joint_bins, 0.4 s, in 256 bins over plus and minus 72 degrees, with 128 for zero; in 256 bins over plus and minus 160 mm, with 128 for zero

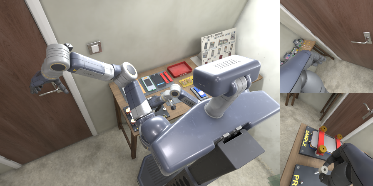R joints 40 19 -75 111 36 -81 -25, 354 14 926, 0 0 -100, 34 94 0, 5, tips 15 33 124, 16 62 125, 7 44 63, -10 43 56, -22 42 51. L joints 5 112 51 72 -83 -100 -27, 423 528 1367, 0 0 -100, -59 -80 0, 96, tips 15 12 123, 21 -106 124, 4 -106 125, -13 -107 122, -28 -104 102. Torso joints 657. Base. Camera -112 399 1919, 52 -29 -80, -44 -90 4

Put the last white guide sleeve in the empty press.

134 121 124 124 124 132 120 0 128 128 128 128 128 128 128 128 128 128 128 128 128 128 128 128 128 128 128 128 128 128 255 128 128 128 128 128 128 128 128 128 128 128 128 128 128 128 128 128 128 128
